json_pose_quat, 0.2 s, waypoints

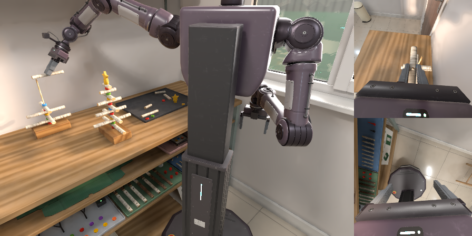R 308 -105 23, 0 0 -100, 0 -100 0, 110. L -76 828 316, -62 24 -75, 37 93 0, 19. Base. Camera -751 -184 611, 80 39 -47, 43 -90 -1
{"right": {"position": [0.308, -0.105, 0.023], "rotation": [0.001, 1.000, 0.000, -0.001], "gripper": 0.110}, "left": {"position": [-0.076, 0.828, 0.316], "rotation": [0.349, -0.176, -0.918, -0.064], "gripper": 0.019}, "base": [0.000, 0.000, 0.000]}

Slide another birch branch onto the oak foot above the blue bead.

{"right": {"position": [0.307, -0.105, 0.023], "rotation": [0.000, 1.000, 0.000, -0.001]}, "left": {"position": [-0.089, 0.842, 0.316], "rotation": [0.351, -0.175, -0.917, -0.068], "gripper": 0.000}}
